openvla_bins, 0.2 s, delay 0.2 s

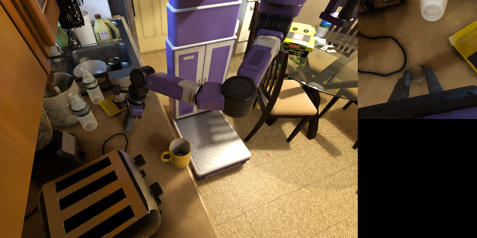R -235 28 823, -40 70 59, -36 -71 60, 32. Camera 665, 0 -65 -76

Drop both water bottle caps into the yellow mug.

140 118 103 128 125 122 52
